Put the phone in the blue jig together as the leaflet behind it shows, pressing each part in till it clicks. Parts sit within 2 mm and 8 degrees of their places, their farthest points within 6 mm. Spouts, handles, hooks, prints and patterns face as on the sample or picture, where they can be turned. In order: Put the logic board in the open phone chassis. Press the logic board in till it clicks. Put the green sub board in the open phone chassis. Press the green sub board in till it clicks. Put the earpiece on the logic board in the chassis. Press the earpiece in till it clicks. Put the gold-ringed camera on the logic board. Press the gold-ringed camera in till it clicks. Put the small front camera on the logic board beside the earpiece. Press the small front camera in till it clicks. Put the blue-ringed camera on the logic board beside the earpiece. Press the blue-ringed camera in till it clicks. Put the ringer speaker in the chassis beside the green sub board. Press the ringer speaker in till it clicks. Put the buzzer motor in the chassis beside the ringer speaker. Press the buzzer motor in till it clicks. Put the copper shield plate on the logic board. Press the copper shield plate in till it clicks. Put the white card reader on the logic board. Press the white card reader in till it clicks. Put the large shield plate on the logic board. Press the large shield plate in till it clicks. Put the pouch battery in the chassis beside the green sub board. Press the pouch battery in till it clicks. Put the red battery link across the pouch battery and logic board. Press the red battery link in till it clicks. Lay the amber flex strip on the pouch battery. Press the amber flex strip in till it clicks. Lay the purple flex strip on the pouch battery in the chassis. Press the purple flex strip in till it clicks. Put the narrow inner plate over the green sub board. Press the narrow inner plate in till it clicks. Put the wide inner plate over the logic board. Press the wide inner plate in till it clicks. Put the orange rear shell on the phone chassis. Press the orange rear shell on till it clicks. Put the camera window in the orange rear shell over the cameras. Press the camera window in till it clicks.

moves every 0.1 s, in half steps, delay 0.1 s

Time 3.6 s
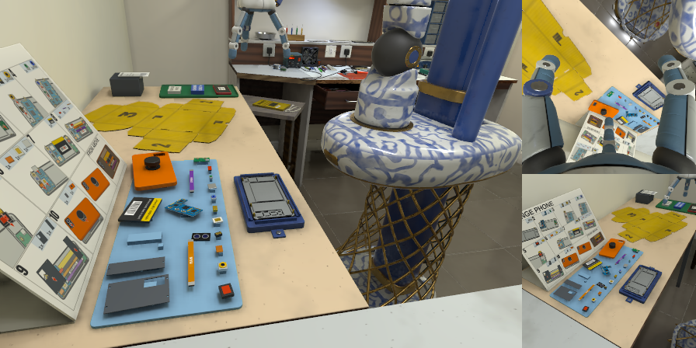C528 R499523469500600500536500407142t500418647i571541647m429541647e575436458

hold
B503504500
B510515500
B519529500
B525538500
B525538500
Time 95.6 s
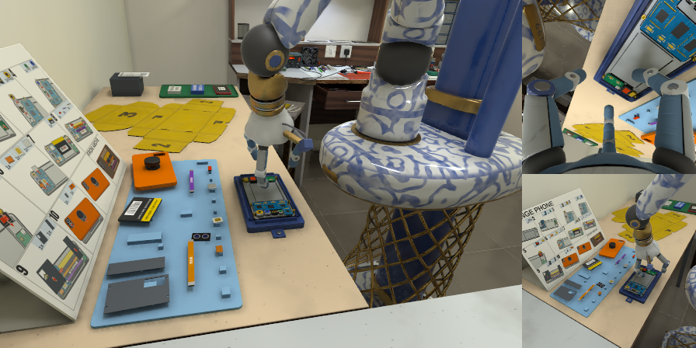C528 R510571403510594533403517483075t500455647i539523646m461523646e557451389

hold
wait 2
R500502500
R500506500
R500508500
R500508500
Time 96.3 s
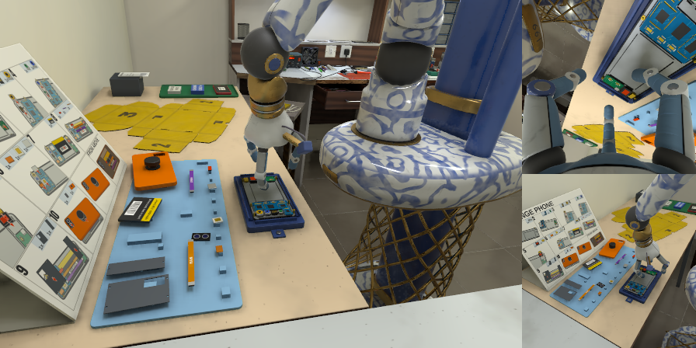C528 R510572403510594533403517483075t500455647i539523646m461523646e556452389

R500508500
R500508500
R500506500
R500500500
hold
hold
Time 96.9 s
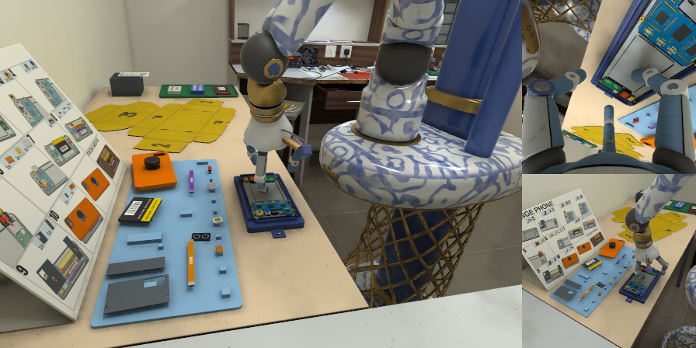C528 R510574403510594533403517483074t500455647i539522646m461523646e555453388

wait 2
Ri501501501
hold
R501500502
hold
R501502502
R499502504i501501500
R500502506
R498502507
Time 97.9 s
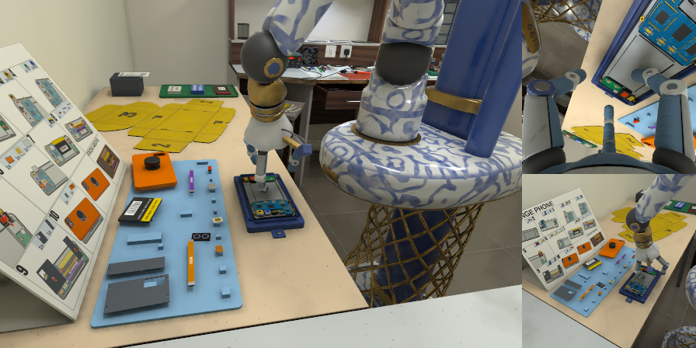C528 R510574403510594533403517483075t500455647i539522647m461523646e555452388

R498502507
hold
R499494503
R501484502
R501476502i499500500
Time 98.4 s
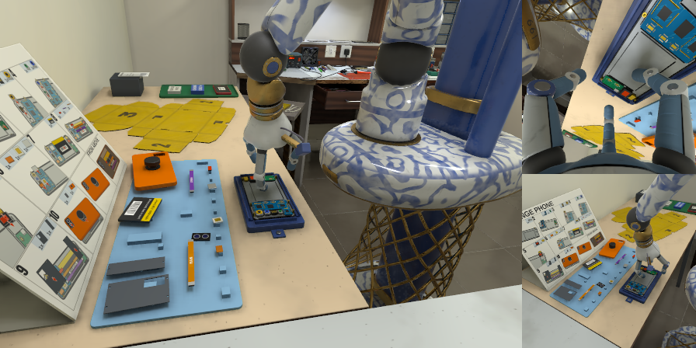C528 R509573404510594533403517483075t500455647i540523647m461523646e555452389

R501476502
R500482500
hold
hold
hold
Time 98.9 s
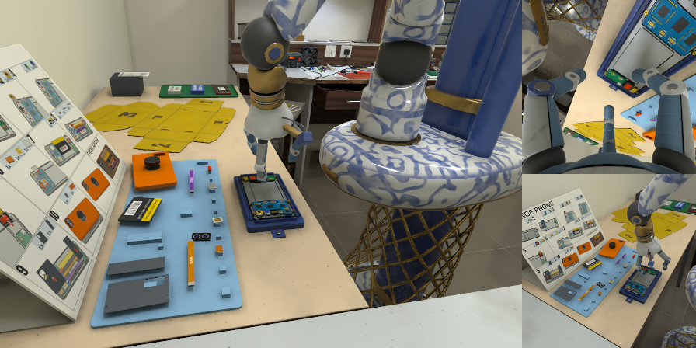C528 R510569404510594533403517483075t500455647i539523647m461523646e557450392

hold
R499488498
R498480494t500503498i498498498m502499499
R496484487498496501500t500508493i493495491m507496492
R491494478496492501500t500511489i489494486m511494486
R486502463492488502500t500511489i490495489m510494489
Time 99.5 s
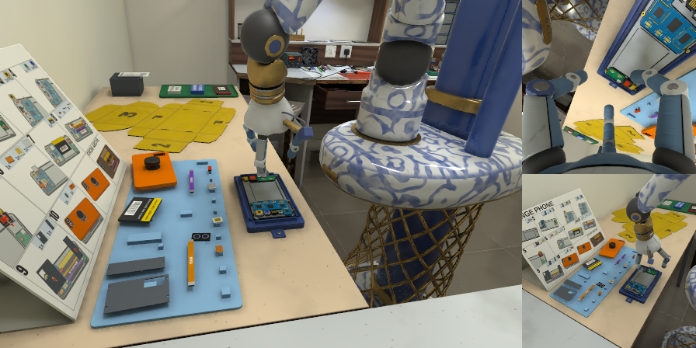C528 R509566403510594532403517482067t500459644i535520644m464521644e558449393

R482506451490486503500t500509493i491495494m509495494
R479508442488484502500i491495498m509495498
R475510437488482502500t500503499i490494500m509495499
R475510435486480502500t500503499i496497500
R474512433486480502500t500506500i496497500m504497500
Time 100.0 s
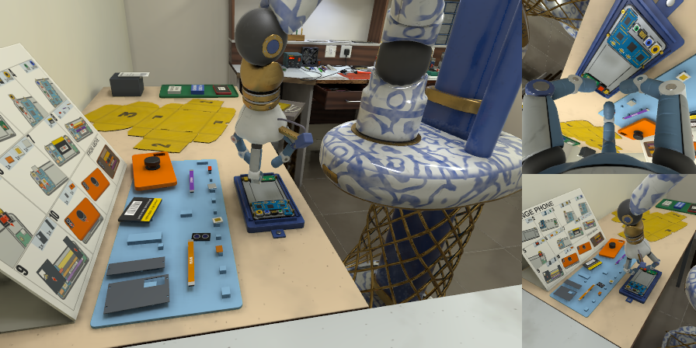C528 R504568390504597526406513468034t500472633i520512633m479512633e557450391

R475512435485480501500t500507500i497498500m504498500
R475514435485480501500i497498500m503498500
R475514435485480501500t500504500
R476514432485480501500t500504500
R474516433485480501500t500502498i496498498m503498498
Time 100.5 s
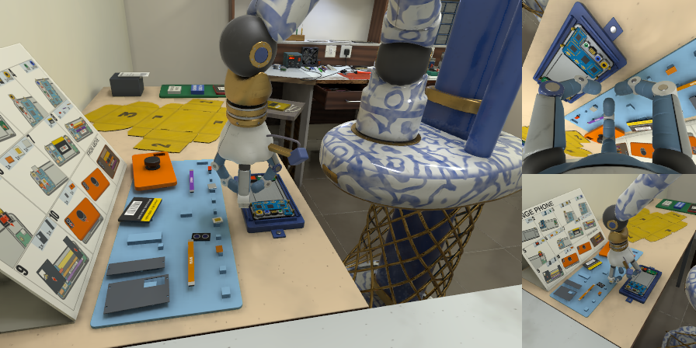C528 R496571372500599514414507450021t500480633i515508633m485509633e552455387

R475518435487482498500t500502500i499500500m501500500
R476518440487482498500t500501500
R478516446487484498500m499501501
R484514457489488499500e483520487
R488512468494490500500i501500500
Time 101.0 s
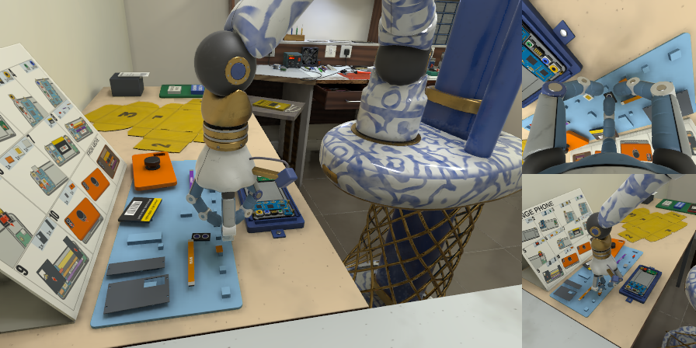C528 R490576355499600503424501436017t500483633i514508633m486508632e544461384

R494514483
R499516496
R500512500498500501500
R500508500
hold
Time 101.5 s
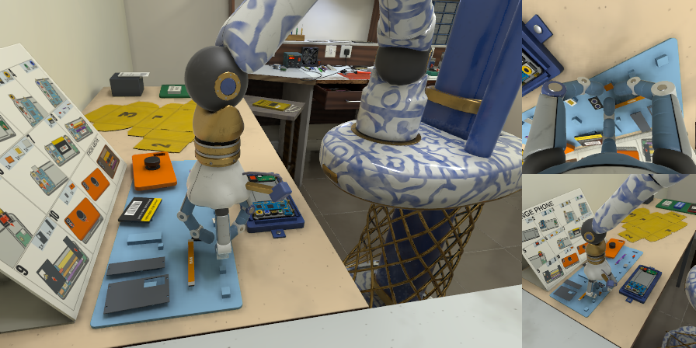C528 R488580350499600500427500432017t500483633i514508633m486508633e542464381

hold
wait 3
R501502502500502500500
R499506503499504498500
R499510503
R500512500
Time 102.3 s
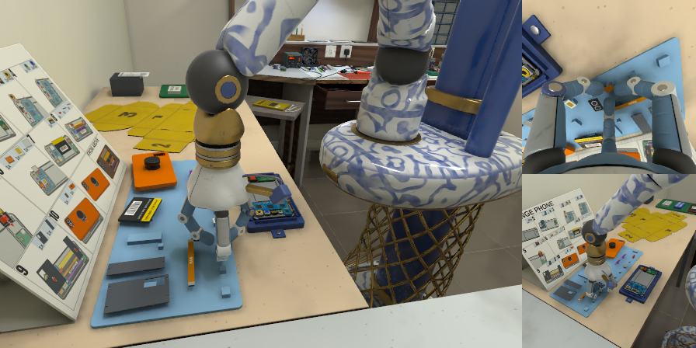C528 R488581351500600500426500433017t500483633i514508633m486508633e542465381

R500508500
R500504500
hold
hold
hold
